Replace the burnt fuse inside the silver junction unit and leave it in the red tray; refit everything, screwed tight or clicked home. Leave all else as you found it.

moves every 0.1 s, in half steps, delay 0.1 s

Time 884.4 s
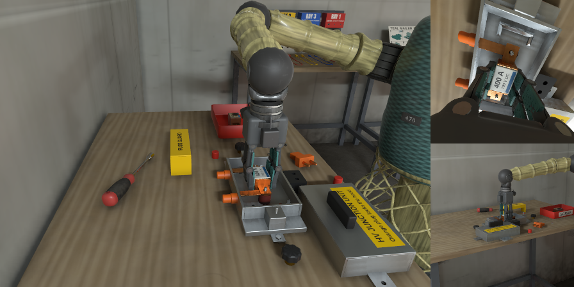C526 R524589393500600500599500514035e526519514

hold
R500498500
hold
hold
hold
R500500500500500500514
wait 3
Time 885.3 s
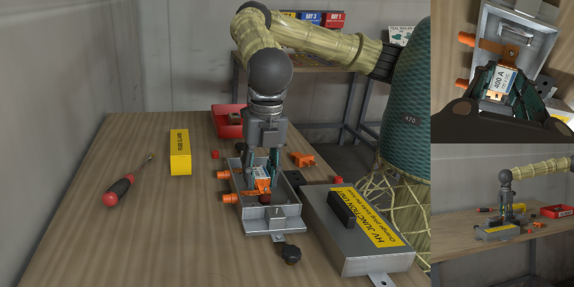C526 R524589393500600500599500514047e526519514

R501492499
R501470499
R505454512e504480517
R512450543e501478547
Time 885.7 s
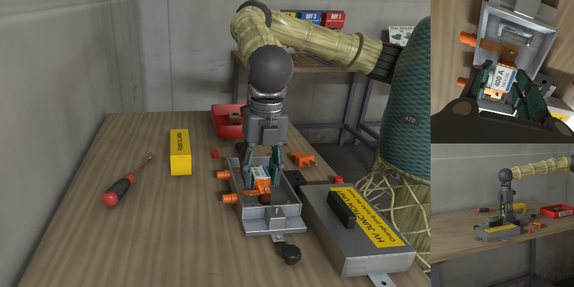C526 R524586393500600500599500514050e526517514

R517462574e500480575
R520480591e499486591
R526494596500500500494e501492595
R526500596e502498596
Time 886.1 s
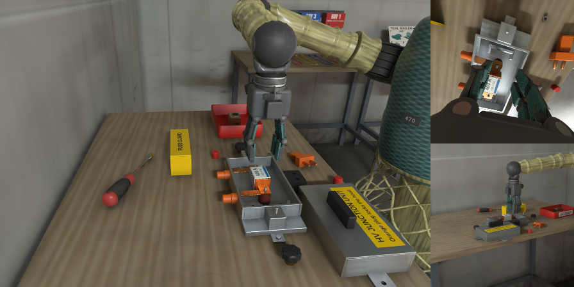C526 R527578407500600500599500514050e526513528

R525502598e505504593
R525508598e508508593
R523516596e511510593
R523532591e512516586
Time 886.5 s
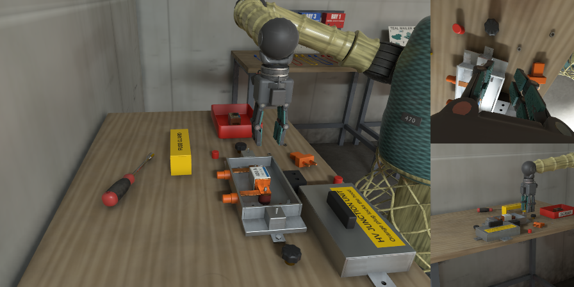C526 R532579427499600499599501514044e527513549

R519542574e509522567
R512542543e503522538
R504534517e498516514
R503524506
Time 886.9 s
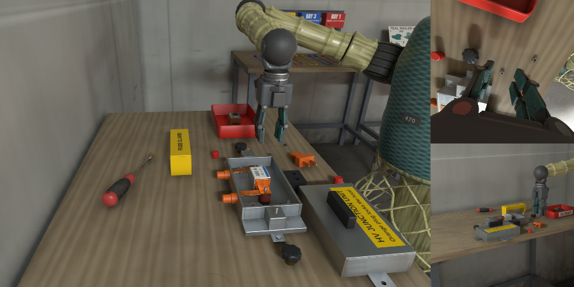C526 R536586443499600499599501514044e529517564

R503512503
hold
hold
hold
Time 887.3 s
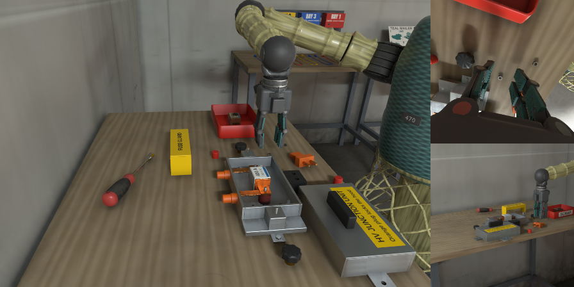C526 R536590444500600500599500514044e529519564

hold
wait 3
R499514499500500500485
R499526499
R500530497
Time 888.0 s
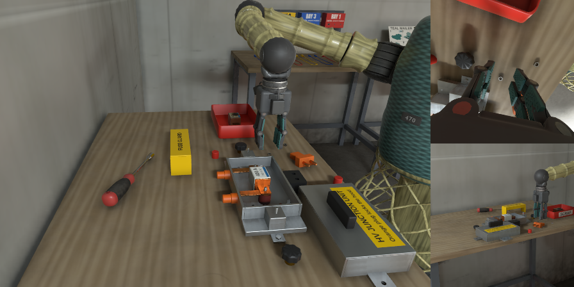C526 R536592444500600500599500514034e529519564

R501526499
R501516499e497512497
hold
R500500500
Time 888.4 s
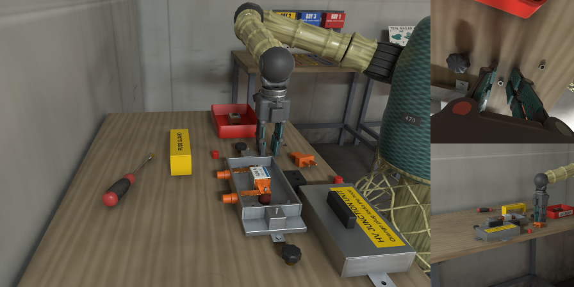C526 R536596443500600500599500514029e528521563

hold
R500500500500500500471
hold
hold
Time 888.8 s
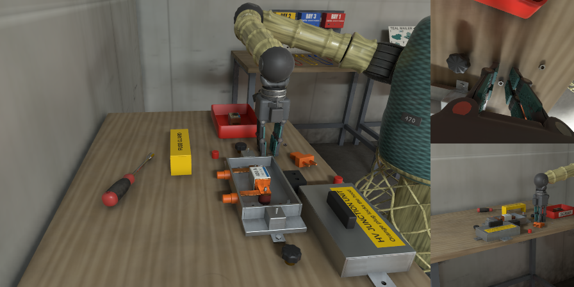C526 R536596443500600500599500514015e528522563

hold
hold
hold
R501476499
R498452493
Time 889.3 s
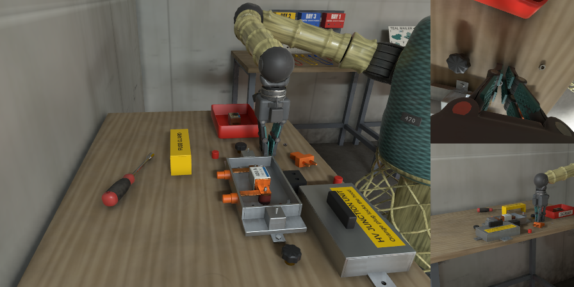C526 R536596443500600500599500514009e528522563

R490432478500494500500e503474481
R482426460500490500500e500474465
R474436439500484500500e494476444
R466454424500480500500e490484424
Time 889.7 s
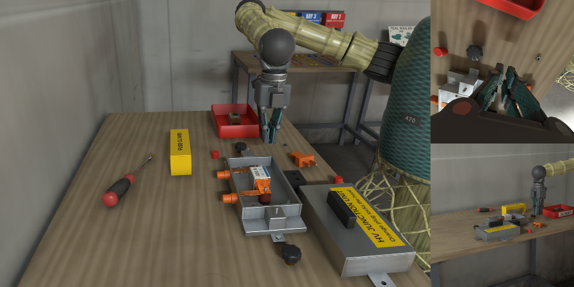C526 R534583439500600500598500518009e528516560

R462472414500478500500e490490416
R460486413499478501500e491496414
R462500414499478501500e491506414
R465514420499480501500e492514420
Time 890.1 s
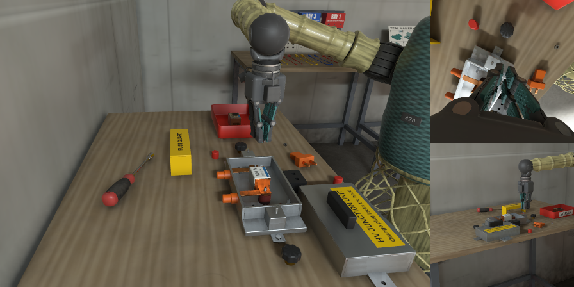C526 R526576421501600500594499533009e526514542

R477526445499486501500e493518448
R490530475499492501500e494516476
R497524494e497512494
R499512499e499506499
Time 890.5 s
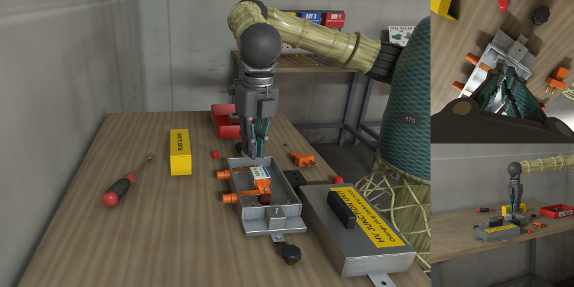C526 R521581409501600500590499543009e525517530

R500506497e499504499
hold
hold
hold
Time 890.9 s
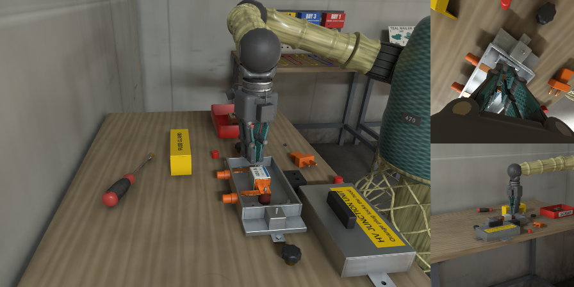C526 R521582409500600500590500544009e525518530

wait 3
R500506500
R500512500
R500514500
R500512500
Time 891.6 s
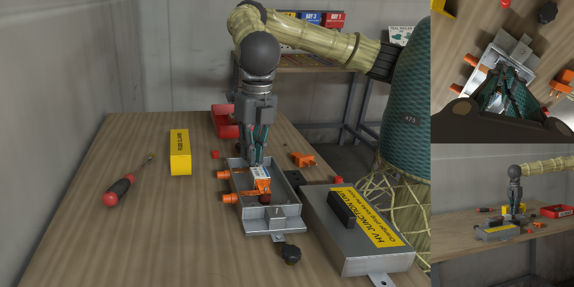C526 R521584409500600500590500544009e525518530

hold
R503506500501506501500
R507506501501534501500e501496499
R510506501500566500500
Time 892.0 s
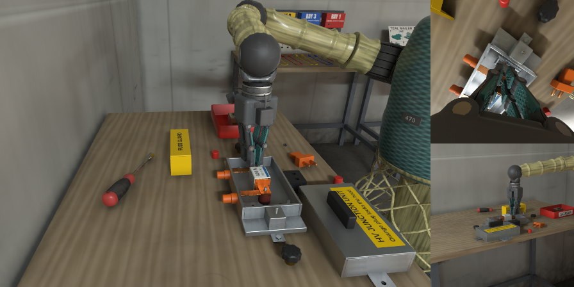C526 R521584409500600500592500539009e525518530

R511504502501582499500e506482500
R511500502501578499500e504486498
R507496501501548499500
R504492501500516500500
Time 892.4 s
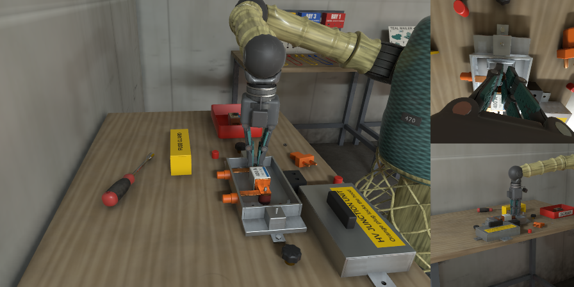C526 R523585409500600500599500485009e525515530

hold
R501492501500500500500
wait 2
R500496500
R500498500500500500510
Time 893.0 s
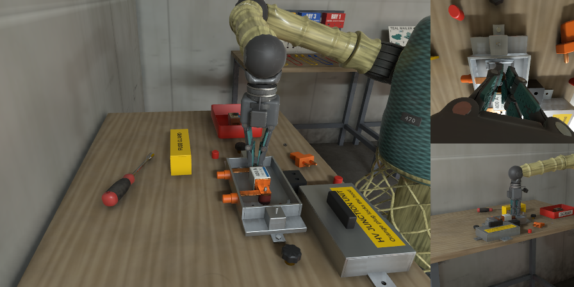C526 R523585409500600500598500482009e526514530

R500500500500500500508
hold
hold
R500498500500496500500
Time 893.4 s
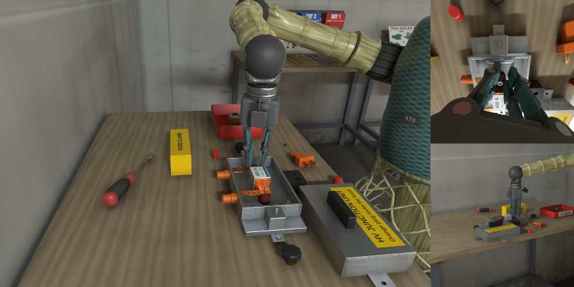C526 R523585409500600500598500482017e526514530

R499498499500480500500
R497500500500464500500e497510500
R494500500500460500500
R494500500500462500496
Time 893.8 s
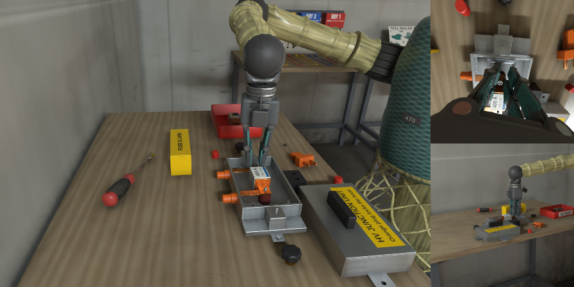C526 R523585409500600500600500496017e525515530

R497498500500478500500
R500500500500492500500
Re499506501
R500500503
